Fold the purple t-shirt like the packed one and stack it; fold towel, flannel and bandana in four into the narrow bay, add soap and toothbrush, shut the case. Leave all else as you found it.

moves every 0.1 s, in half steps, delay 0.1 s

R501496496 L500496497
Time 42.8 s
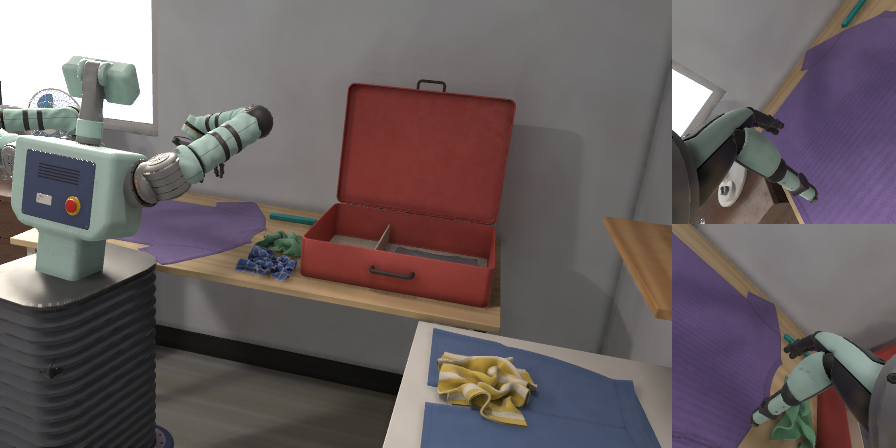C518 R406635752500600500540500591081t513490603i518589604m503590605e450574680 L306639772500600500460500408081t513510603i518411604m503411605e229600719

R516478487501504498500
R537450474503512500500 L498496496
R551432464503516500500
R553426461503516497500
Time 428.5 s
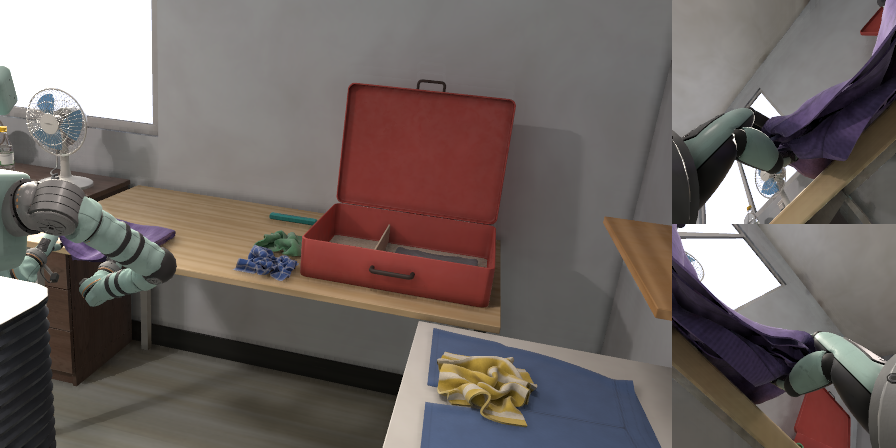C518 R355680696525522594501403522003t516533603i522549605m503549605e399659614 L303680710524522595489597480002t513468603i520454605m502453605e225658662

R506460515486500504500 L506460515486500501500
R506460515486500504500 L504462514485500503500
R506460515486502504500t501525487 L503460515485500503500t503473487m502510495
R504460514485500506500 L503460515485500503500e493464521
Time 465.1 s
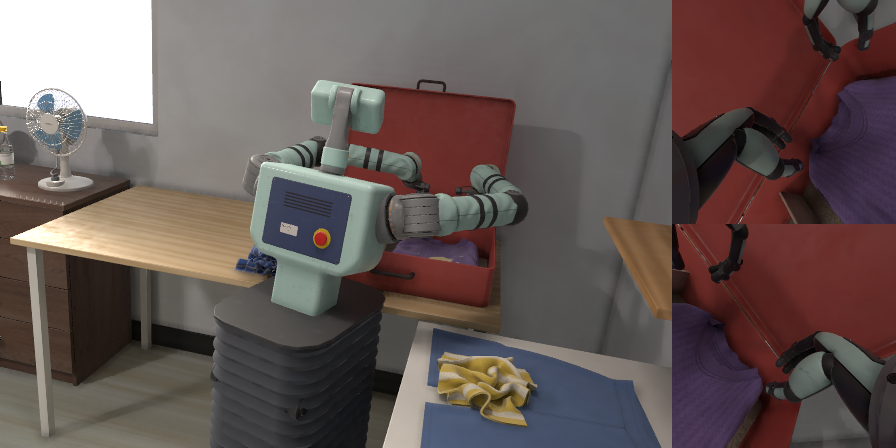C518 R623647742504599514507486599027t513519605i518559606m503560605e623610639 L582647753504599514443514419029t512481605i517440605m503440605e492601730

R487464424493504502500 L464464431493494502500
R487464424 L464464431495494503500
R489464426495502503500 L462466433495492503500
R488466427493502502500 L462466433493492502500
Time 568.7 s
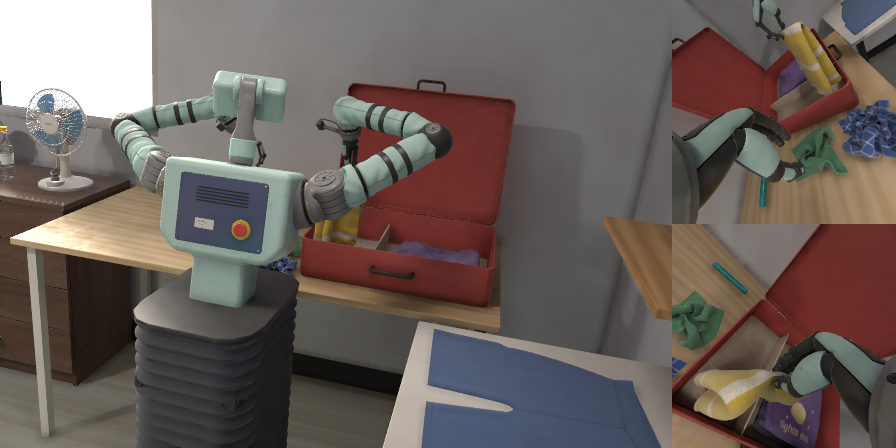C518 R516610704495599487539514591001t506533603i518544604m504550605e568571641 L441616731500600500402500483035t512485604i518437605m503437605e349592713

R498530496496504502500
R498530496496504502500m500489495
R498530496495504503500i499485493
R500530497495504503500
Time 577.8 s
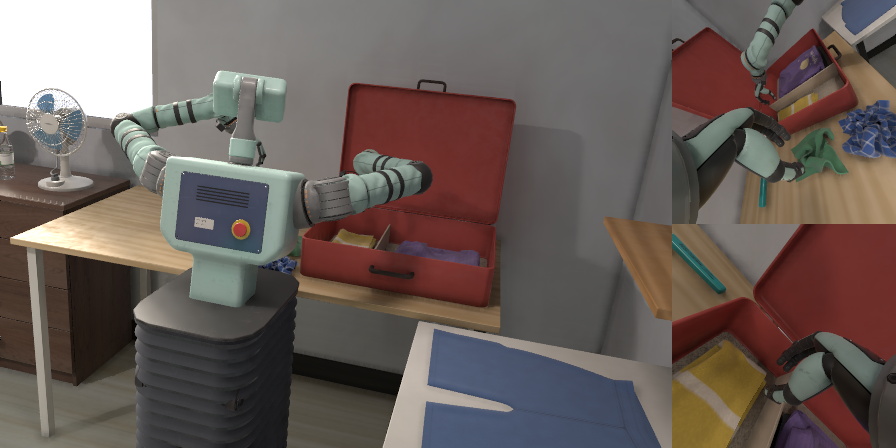C518 R537651757501600501525499597031t513518604i518561605m504561605e563602668 L441616731500600500402500483035t512485604i518437605m503437605e349592713

R502462416t500499500i500501500
R501460418497496500500t500499500
R501460418497494500500t500499500i500501500m500501500
R502462419497494500500t500499500
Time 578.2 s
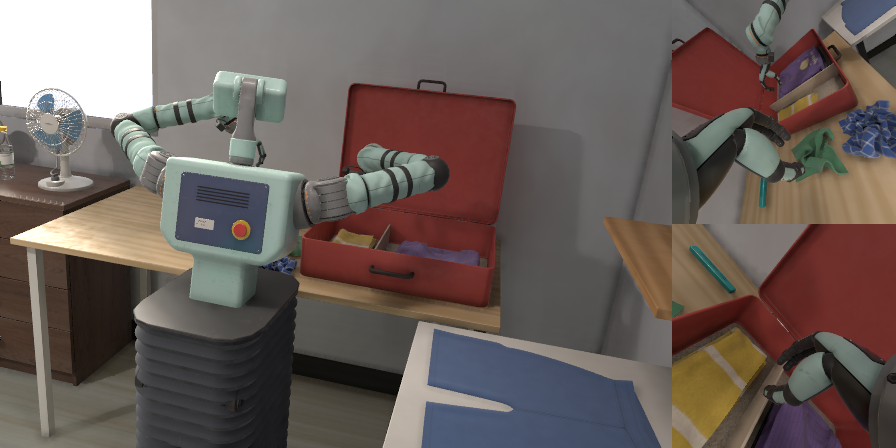C518 R537643739500600501521499598033t513517604i518562605m504562605e571595654 L441616731500600500402500483035t512485604i518437605m503437605e349592713

R502462419t500499500i500501500
R501462418499496502500
R501464423499494502500
R501476452
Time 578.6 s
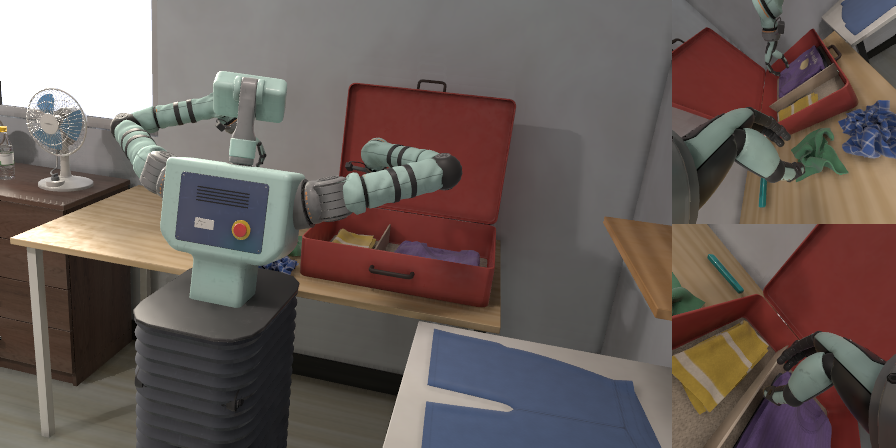C518 R538635721500600501518499598035t513516604i518563605m504563605e576589638 L441616731500600500402500483035t512485604i518437605m503437605e349592713

hold
R498498499497500500500
hold
L500500500500498500500
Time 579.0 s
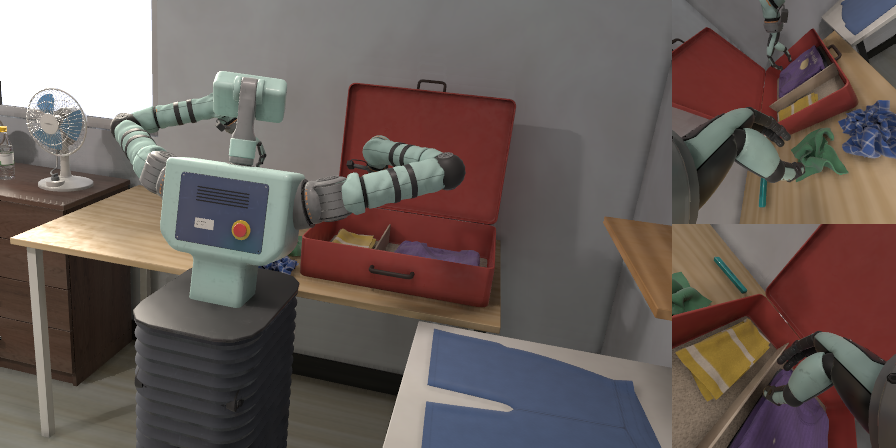C518 R538634718500600500517500599035t513516604i518563605m504563605e576588632 L441616731500600500402500483035t512485604i518437605m503437605e349592713

R497496503 L505516512500486500500
R494498511500498500500 L511534525500472500500
R492500516500496500500 L514542533500466500500
R492500516 L515542536501466498500
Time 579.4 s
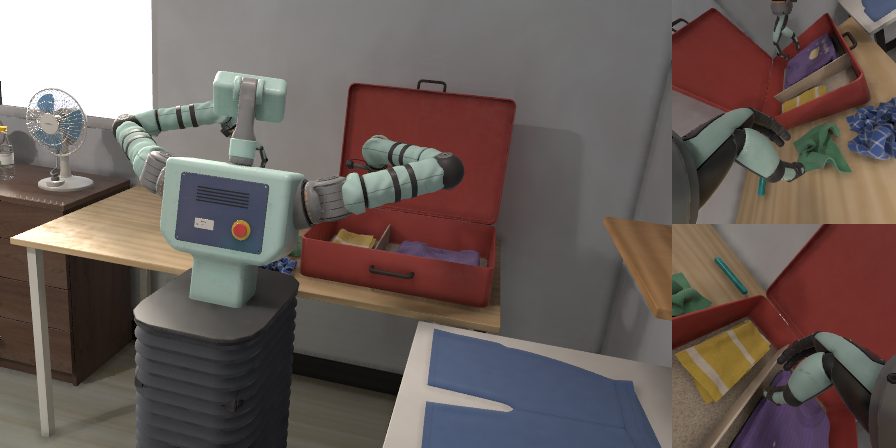C518 R537634720500600500516500599035t513516604i518563605m504563605e576588634 L443621735500600500405500469035t512485604i518437605m503437605e350593714

R492500516500498500500 L515542536503466500500
R491500514500496500500 L513542534503464500500t500499500
R491500514 L513540534501466498500
R491500514500498500500 L513542534500466500500
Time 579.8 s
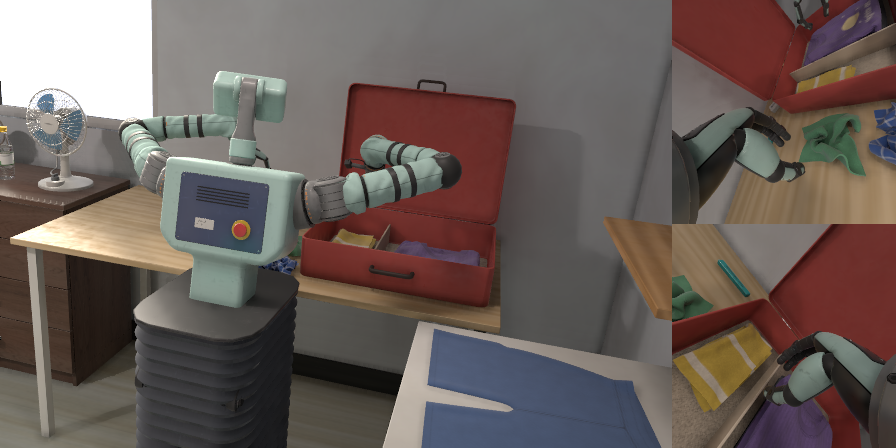C518 R535635724500600500513500599035t513516604i518563605m504563605e576589638 L446631744500600500416500445035t513484604i518437605m503437605e353596717

R490500515500498500500 L513544534502464501500
R492500516500496500500i500499500 L513542534503464500500
R493498515 L513542534501466498500m500501500
R491498514501498498500 L514542533501466498500
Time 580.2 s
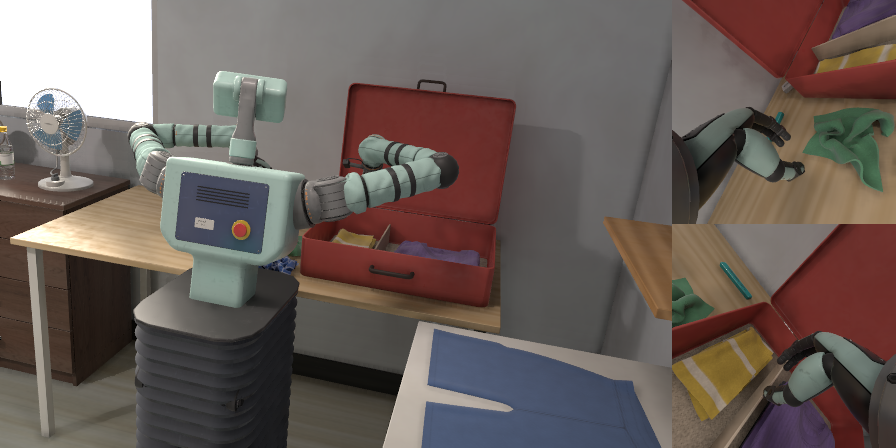C518 R534635727500600499511501599034t513516604i518563605m504563605e575590643 L449641752500600500433500425034t513484604i518437605m503437605e359599720

R491500514501498498500 L514542533502466501500
R491500514500496500500m500499500 L515542536502466501500
R493500515 L515542536503464500500i500501500
R490500515500498500500 L513542534503466500500i500501500
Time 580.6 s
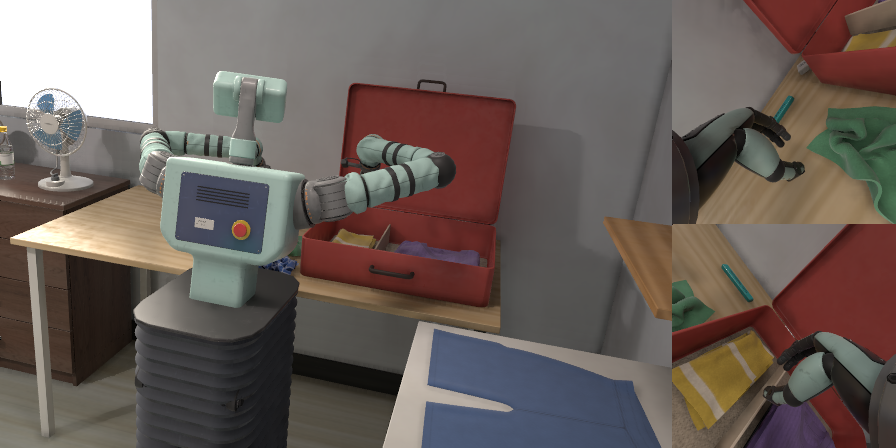C518 R532636731500600499509501600034t513516604i518562605m504563605e574590646 L453651760500600499455499411034t513484604i518437605m503438605e367604724

R483502520500496500500e490500528 L511542525501472498500
R480504525 L509544518501480498500
R478504526503496500500 L506546515502482501500
R475506526503494500500 L507544514502482501500
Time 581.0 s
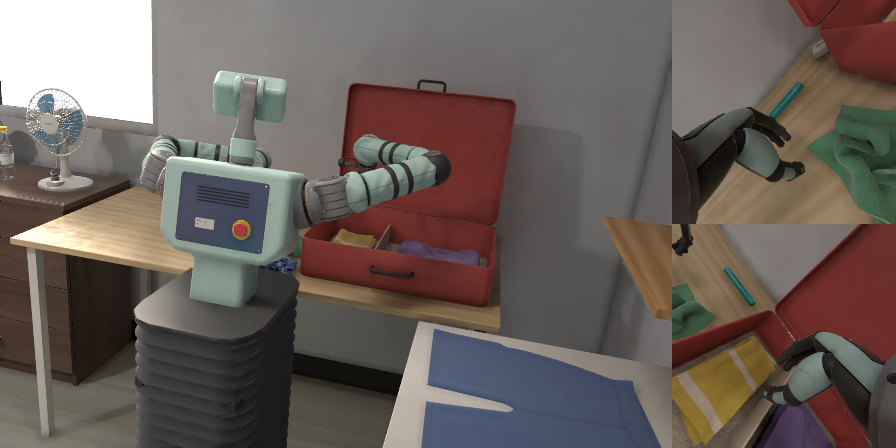C518 R529637736500600499507501600034t513516604i518562605m504562605e571591652 L455662765500600499473499404033t513484604i518438605m503438605e375609726

R475504526500494500500 L510544513503484500500m500501500
R478504526500496500500 L508546512501484498500m500501500
R478506526500496500500 L508544512501482498500t500495500i500503500m500501500
R478506523500496500500 L507540511500484500500t500499500i500501500
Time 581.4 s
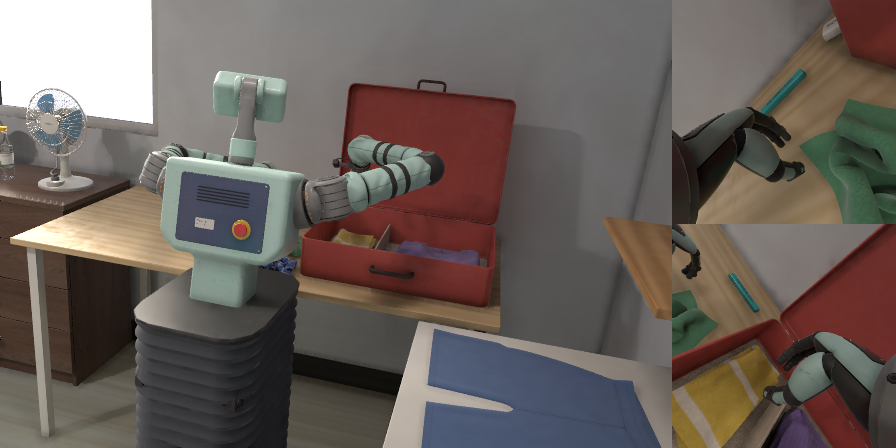C518 R524639743500600499503501600034t513516604i518562605m504562605e568593659 L457672769500600500486500401033t513484604i518438605m503438605e381615727

R486502514 L503524505502492501500
Li500499500
R500494497503500500500 L498496499
hold
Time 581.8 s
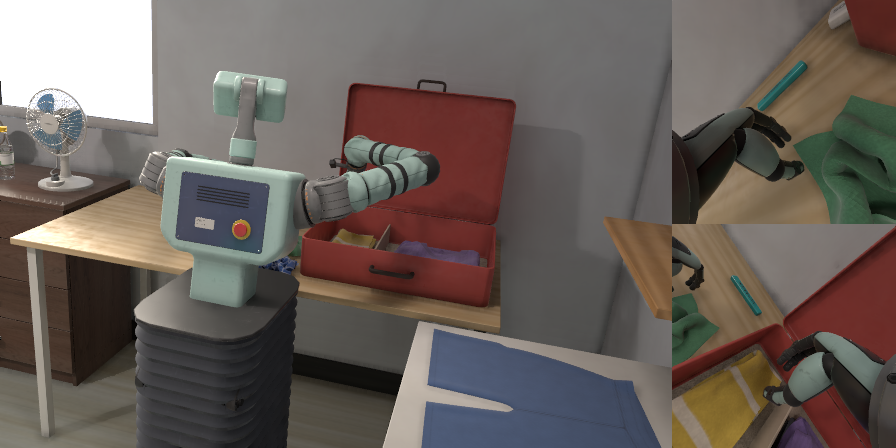C518 R522640746500600499502501600034t513516604i518562605m504562605e566594663 L458677770499600500491500400031t513482604i518439605m503439605e384619728

hold
R498498499
hold
R498498499
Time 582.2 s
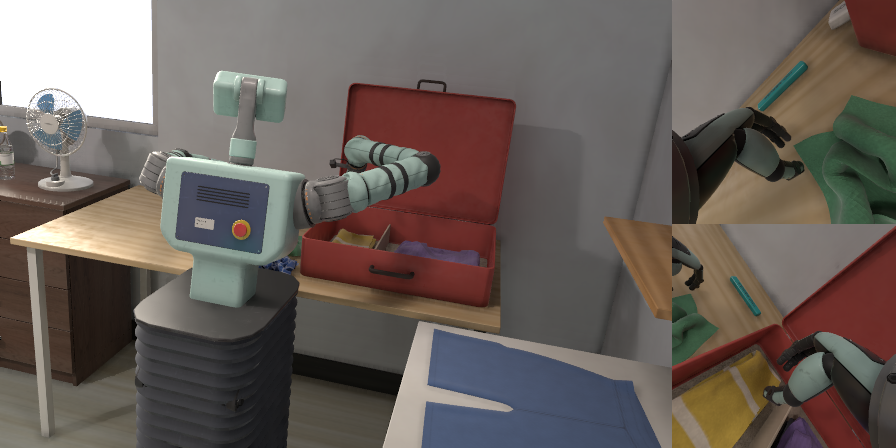C518 R522640746500600499501501600034t513516604i518562605m504562605e566594662 L458677770500600500491500400031t512483604i518439605m503439605e384619727

R497498500 L501498498
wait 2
L498496499
hold
L498502499
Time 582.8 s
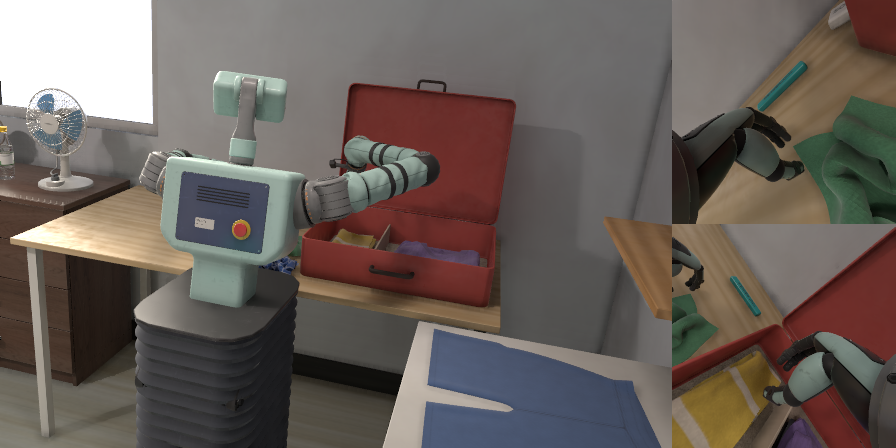C518 R522640746500600499501501600034t513516604i518562605m504562605e566594663 L458677770500600500491500400031t512483604i518439605m503439605e385619728

L498516499498498499500
L498526499
L497528500
L497526500
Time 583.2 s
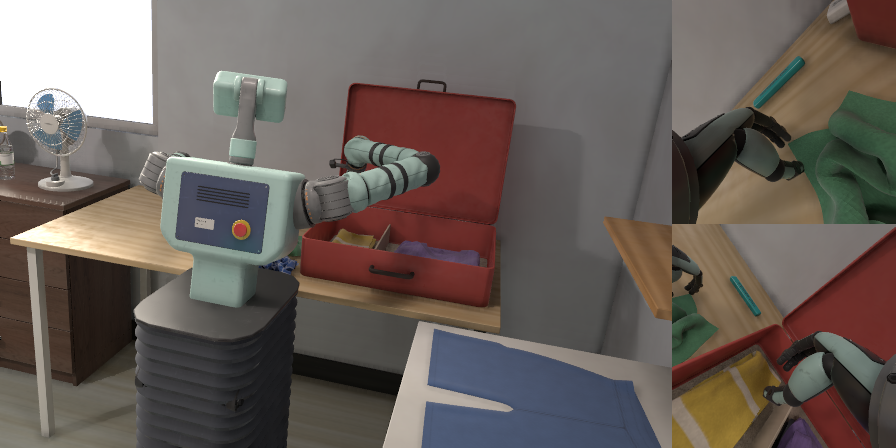C518 R522640746500600499501501600034t513516604i518562605m504562605e566594663 L458682771500600499492499400031t512483604i518439605m503439605e385621727

L498526499
L498520499501500498500
L498508499
hold
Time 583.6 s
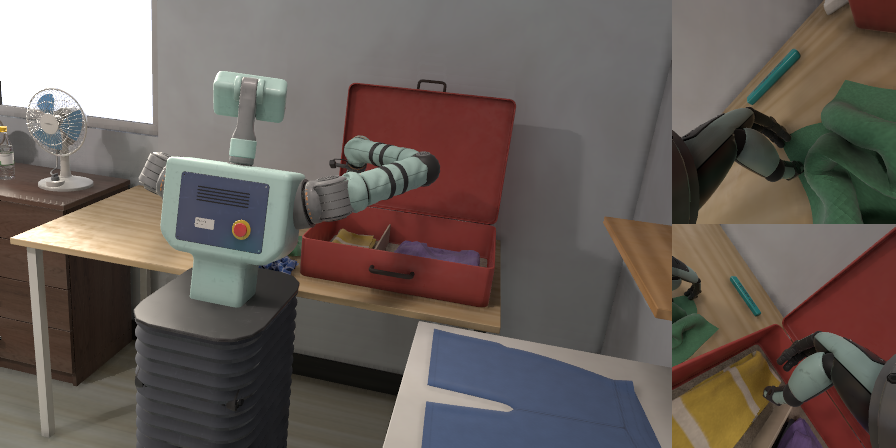C518 R522640746500600499501501600034t513516604i518562605m504562605e566594663 L458687771500600500492500400031t512483604i518439605m503439605e386625727

hold
L498498499
L498500499
hold
L498500499
hold
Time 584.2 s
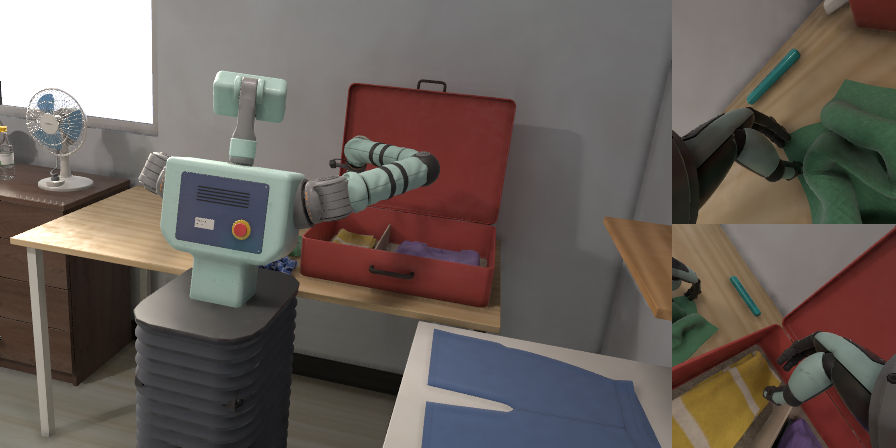C518 R522640746500600499501501600034t513516604i518562605m504562605e566594663 L458688771501600500492500400031t512483604i518439605m503439605e386625727

Lm500499500
hold
hold
L500500497
hold
Lt501500500i500499501m500499501
L498500499
hold
Li501499500
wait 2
Lt500497500i500503500m500501500
Lt501491498i499508498m500503499
Lt501484496i499512497m500506498
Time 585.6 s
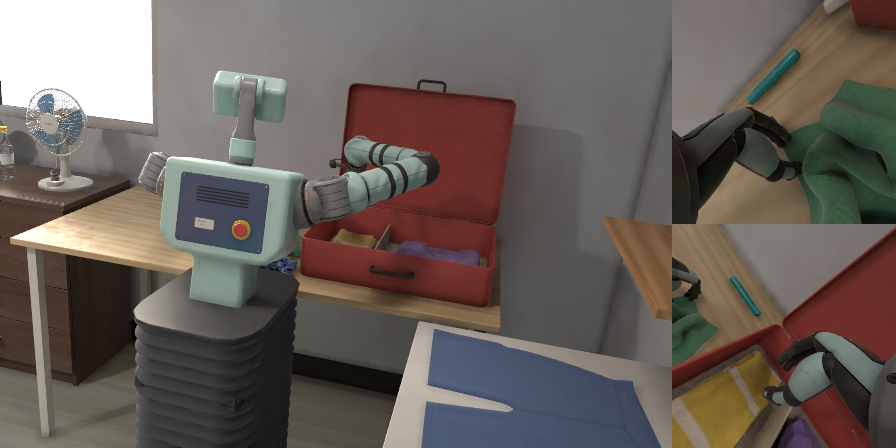C518 R522640746500600499501501600034t513516604i518562605m504562605e566594663 L458688771501600500492500400031t513483604i518439606m503439605e386625727

Lt501485496i499511497m500506498
Lt502482494i500512496m500507498
L498498499t501488496i500508498m500505499
L498500499t500494499i500505499m500503500
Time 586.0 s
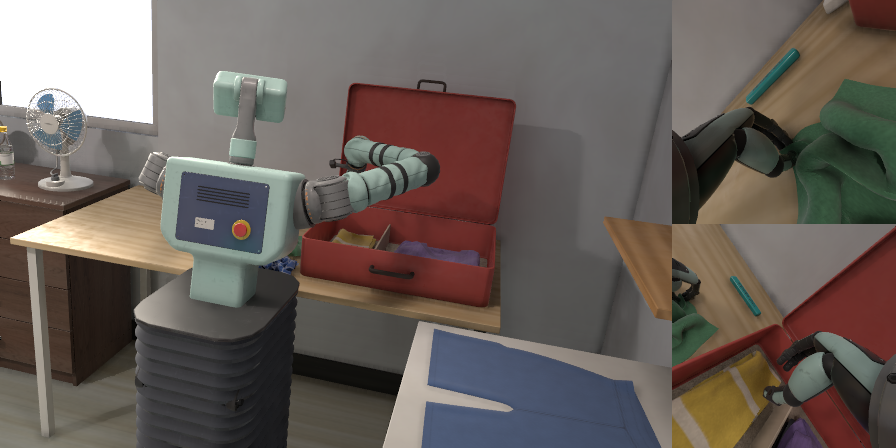C518 R522640746500600499501501600034t513516604i518562605m504562605e566594663 L458688771501600500492500400006t514467601i517451603m503446603e386625727

Lt500499500i500503500m500501501
Lt499501501i500501500
L498500499t499503502i500500501
L498502499t499504502m500500501
Li500499501
Lt500504501i500498501
Lt500505501i500496501m500498501
Lt499504501m500500501
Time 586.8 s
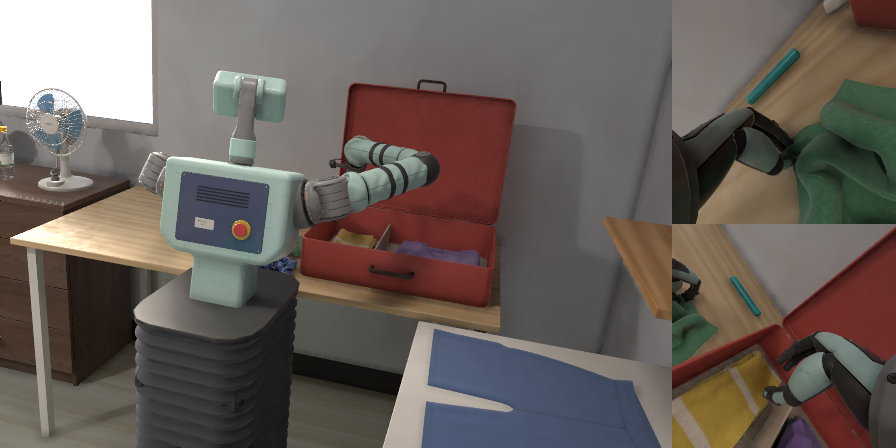C518 R522640746500600499501501600034t513516604i518562605m504562605e566594663 L458688771501600500492500400007t513470603i517452604m503448604e386625726

hold
Lt500503501m500499501
L497502500t501492498i500504499m500502499
Lt502482493i500511496m500506498
Lt503475488i500515493m500508496
Li499514494
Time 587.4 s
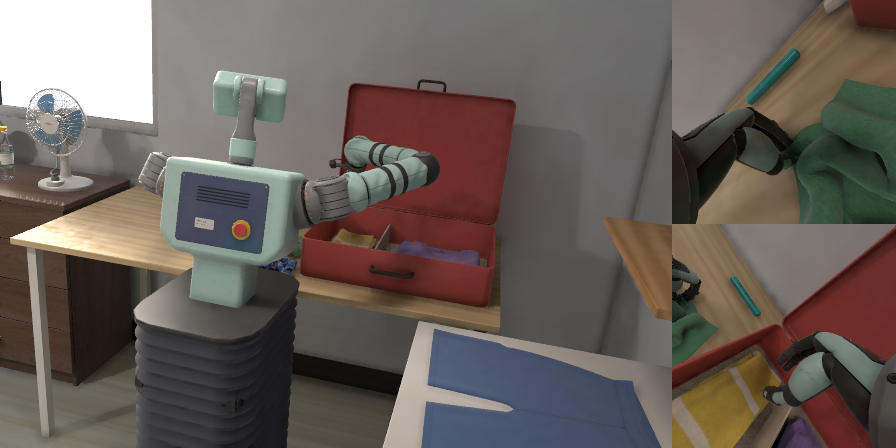C518 R522640746500600499501501600034t513516604i518562605m504562605e566594663 L458688772501600500492500400004t513467602i517453604m503450604e386625726

Lt502479490m501506498
L498502499
Lt503479490i501515494m501506498
L497502500t504478489i502516493m500507497
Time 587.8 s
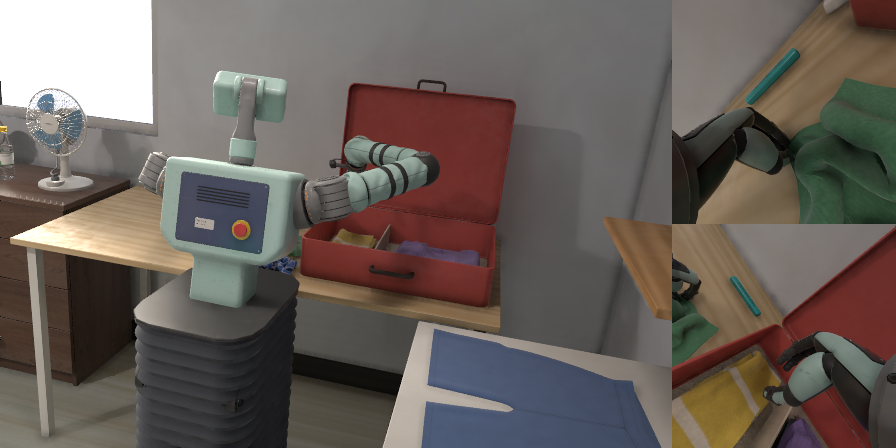C518 R522640746500600499501501600034t513516604i518562605m504562605e566594663 L458688772501600500492500400001t512466602i515453604m504452603e386626726

hold
hold
hold
hold
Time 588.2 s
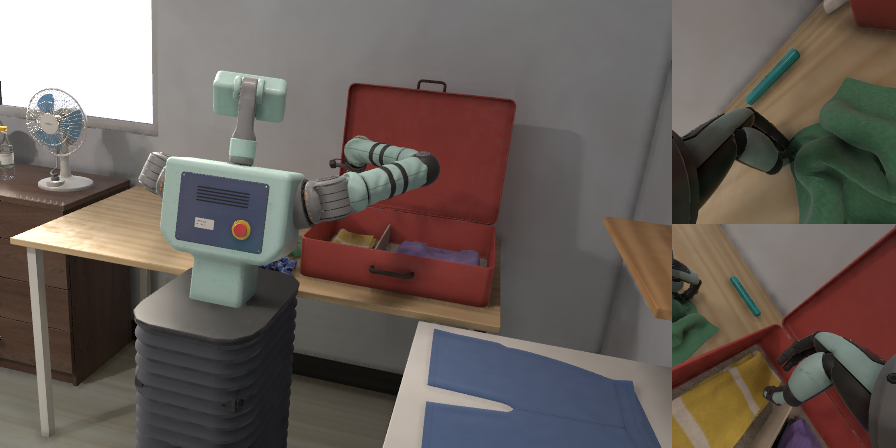C518 R522640746500600499502501600034t513516604i518562605m504562605e566594663 L459688772501600500492500400000t511466602i514453604m503453603e386626726

hold
R488500505500498500500t500501500 L492494501
R476502514i500499500 L489486501499502502500
R470502517500496500500 L489482504500504500500
R472502515 L489478504502504501500
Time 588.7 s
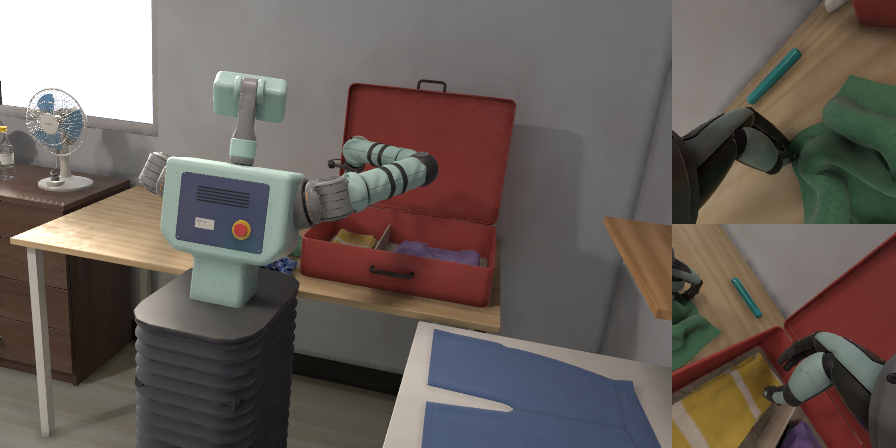C518 R519641747500600499501501600033t513516604i518562605m504562605e565595665 L457687772500600499492499400000t511466602i514453604m503453603e385625727

R471504513503496500500 L489476501
R471504513 L487478503500502500500
R469506516500496500500 L479484506500506500500
R463508519 L465490510500508500500
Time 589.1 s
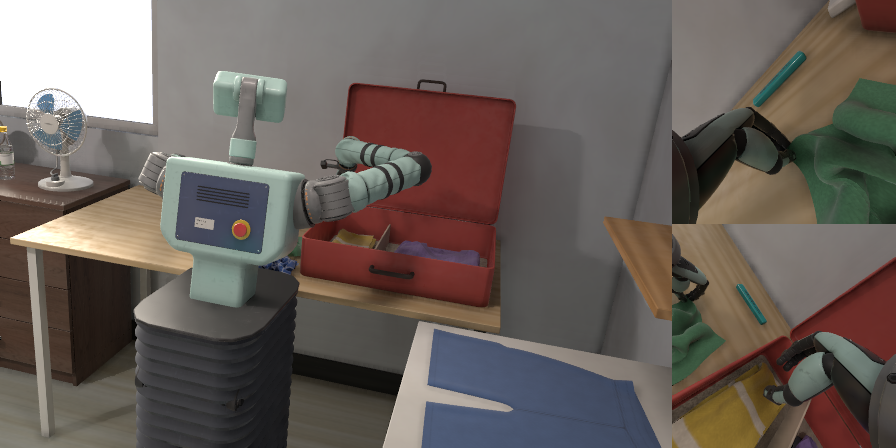C518 R513642751500600500498500600033t513517604i518561605m504562605e561596670 L455683773500600500489500401000t511466602i514453604m503453603e382622727

R461508519500496500500 L460494511500506500500
R461508519 L459494512500506500500
R463508519503496500500 L460492511500508500500
R465508518503496500500 L463490511500508500500
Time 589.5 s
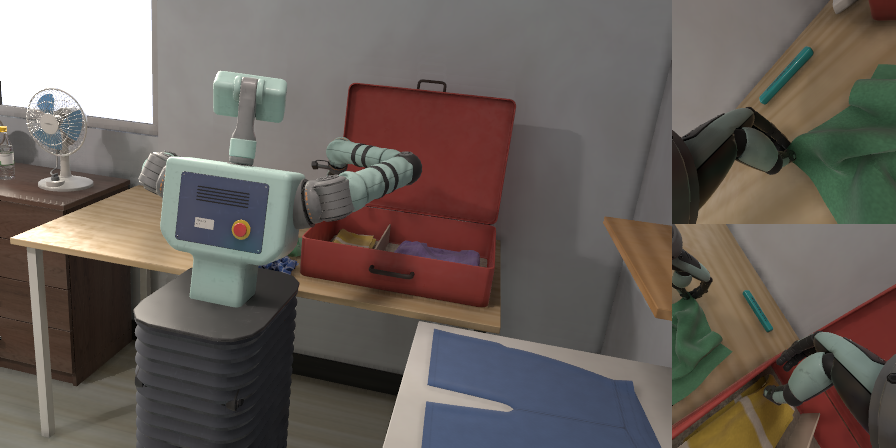C518 R505644756500600499495501600032t513517604i518561605m504562605e555598676 L447682776500600500484500401000t511466602i514453604m503453603e375621726

R465508518500496500500 L463492511500506500500
R463508519 L461494512500506500500
R463508519502498501500 L461494512500508500500
R466506516502496501500 L464492509500508500500
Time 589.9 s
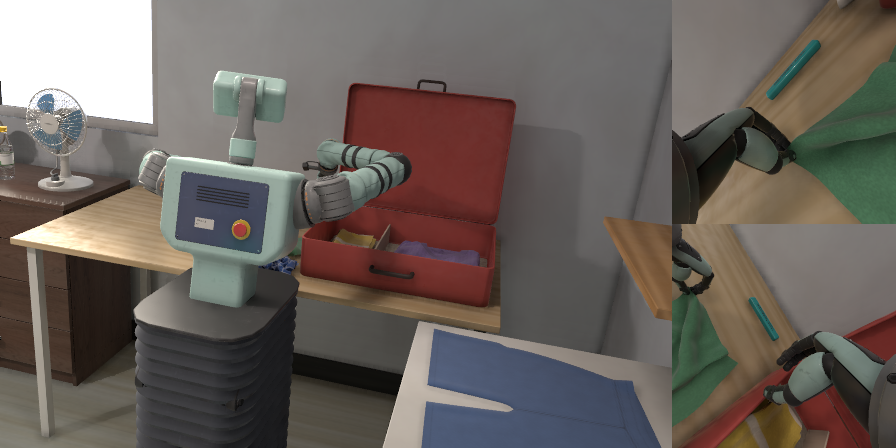C518 R497647761500600499492501600032t513517604i518561605m504562605e549600682 L439681779500600500478500402000t512466602i514453604m503453603e367620724

R481502507 L478492505
R494498501
Lt504477489
hold
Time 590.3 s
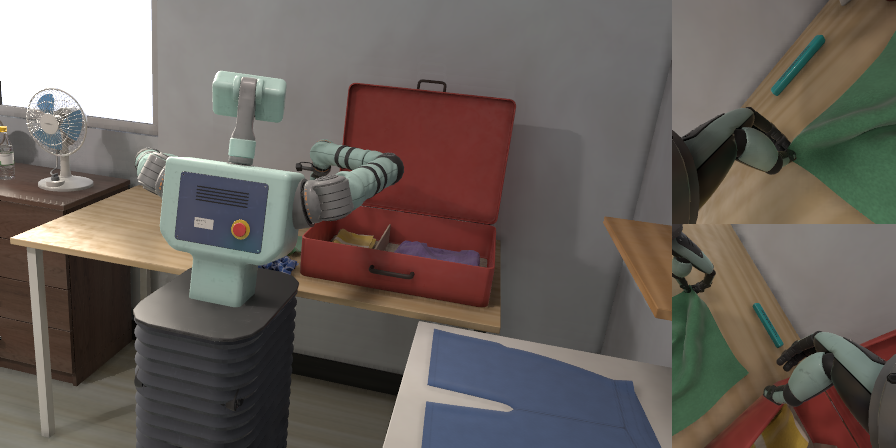C518 R492648763500600499491501600032t513517604i518561605m504562605e545601685 L433680781500600500475500403000t512466602i514453604m503453603e363619722

hold
Li503517493
hold
R503496497 Lm500507497
Lt505476488
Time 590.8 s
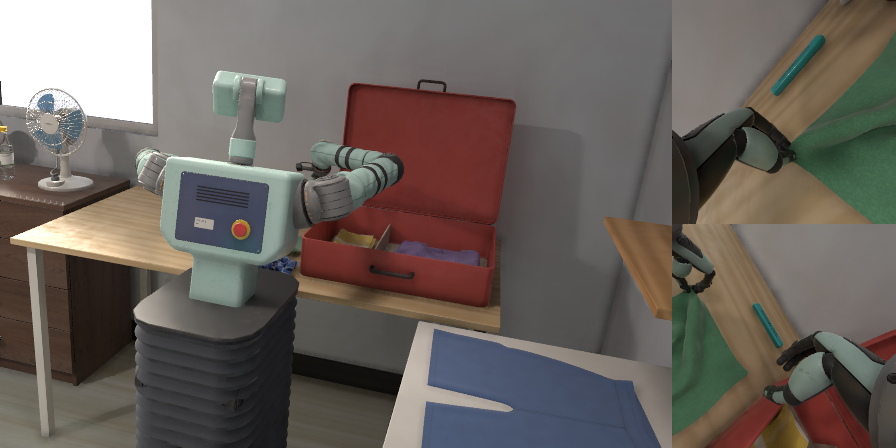C518 R493648763500600500490500600032t513517604i518561605m504562605e545601685 L433680781500600500475500403000t511466603i514453604m503453603e364619722

Li503517492
Lm501507497
hold
Li501518492
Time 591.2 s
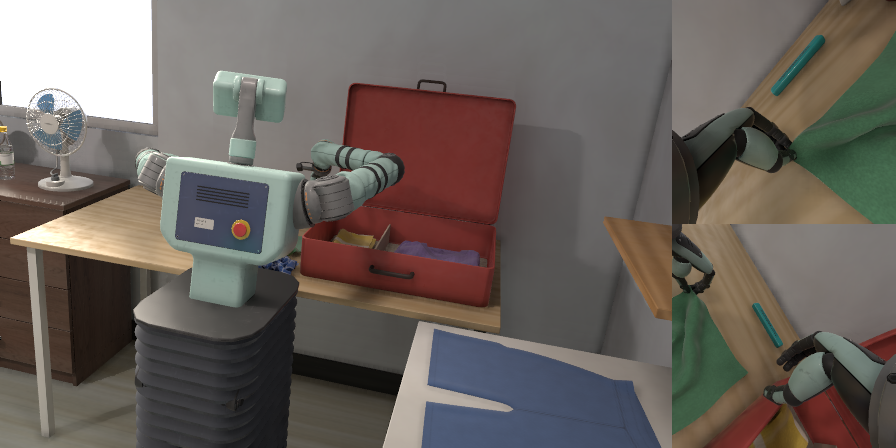C518 R493648763500600500491500600032t513517604i518561605m504562605e545601684 L434680781500600500475500403000t513466603i516453605m503453604e364619722

R498502499
R495524503500506500500
R490546510501510498500 Lm500508497
R484554513501510498500 L500498497t503475487
R484552513500512500500e469526519
